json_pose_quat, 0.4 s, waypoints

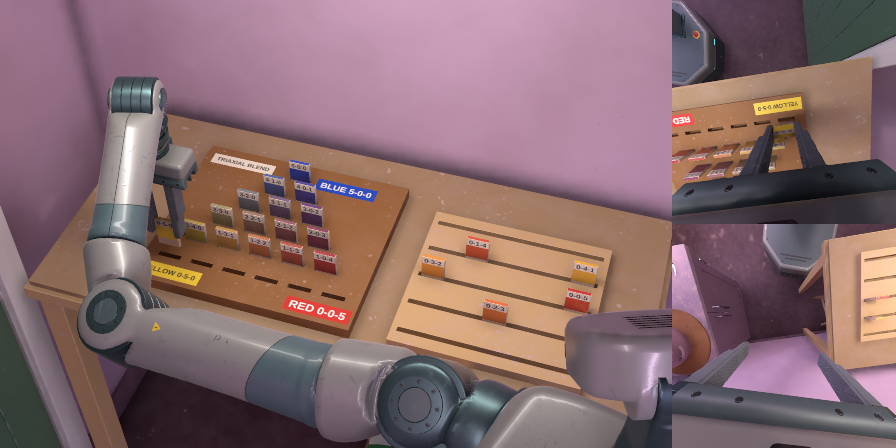R 681 -20 241, 0 0 -100, 0 100 0, 128. L 249 853 108, 0 -1 -100, -28 96 -1, 37. Base. Camera -500 -86 1316, 54 43 -72, 59 -81 -3
{"right": {"position": [0.681, -0.020, 0.241], "rotation": [0.001, 0.000, -1.000, 0.001], "gripper": 0.128}, "left": {"position": [0.249, 0.853, 0.108], "rotation": [0.001, 0.144, -0.990, 0.004], "gripper": 0.037}, "base": [0.000, 0.000, 0.000]}

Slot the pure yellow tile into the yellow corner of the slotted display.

{"right": {"position": [0.681, -0.021, 0.241]}, "left": {"position": [0.248, 0.857, 0.087], "rotation": [0.000, 0.145, -0.990, -0.002], "gripper": 0.029}}
